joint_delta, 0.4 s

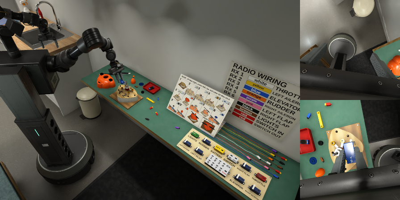R joints 30 137 -62 131 -68 5 55, 61 -657 198, -28 -25 -93, -67 74 0, 23. L joints 143 -13 -133 90 -30 51 -159, 484 -41 289, 0 0 -100, 0 -100 0, 110. Torso joints 722. Base. Camera -1129 -772 1113, 72 -7 -69, -9 -100 0

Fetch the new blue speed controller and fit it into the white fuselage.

R512415416499530396530494 B500500500
